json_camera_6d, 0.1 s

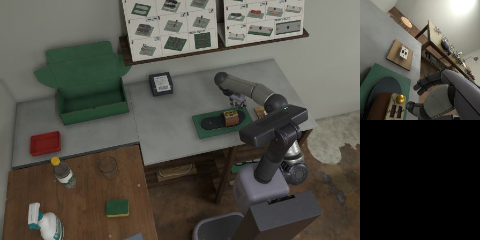R 285 -72 1476, -3 60 80, 97 20 -12, 22, tips 13 23 104, 20 58 105, 5 58 105, -8 34 55. Base. Camera 1274, 2 -60 -80
{"arm": {"position": [0.285, -0.072, 1.476], "rotation": [0.227, -0.777, 0.588, 0.974, 0.197, -0.116], "gripper": 0.022, "thumb": [0.013, 0.023, 0.104], "index": [0.020, 0.058, 0.105], "middle": [0.005, 0.058, 0.105], "ring": [-0.008, 0.034, 0.055]}, "base": [0.000, 0.000, 0.000]}

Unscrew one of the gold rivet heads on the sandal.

{"arm": {"position": [0.286, -0.055, 1.502], "rotation": [0.227, -0.780, 0.583, 0.974, 0.190, -0.125], "gripper": 0.015, "thumb": [0.014, 0.030, 0.102], "index": [0.020, 0.055, 0.104], "middle": [0.005, 0.054, 0.104], "ring": [-0.008, 0.034, 0.053]}, "base": [0.000, 0.000, 0.000]}
